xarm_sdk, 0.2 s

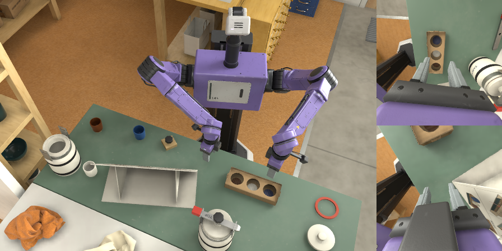R 412 -70 111, 0 0 -100, 90 -44 0, 47. L 541 188 242, 0 0 -100, 90 -44 0, 47. Base. Camera 1256 -84 1485, -59 -6 -81, -9 100 0
right.set_servo_cartesian([412.1, -70.1, 111.3, 180.0, -0.1, 63.8])
right.set_gripper_position(425)
left.set_servo_cartesian([540.5, 188.1, 241.6, -179.8, -0.1, 63.7])
left.set_gripper_position(423)
base.move(0.0, 0.0, 0.0)

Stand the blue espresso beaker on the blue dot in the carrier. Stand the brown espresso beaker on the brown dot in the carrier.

right.set_servo_cartesian([411.5, -70.2, 112.0, 179.9, -0.2, 63.8])
left.set_servo_cartesian([539.3, 187.7, 241.7, -179.9, -0.1, 63.7])
base.move(-33.6, 1.7, -6.2)
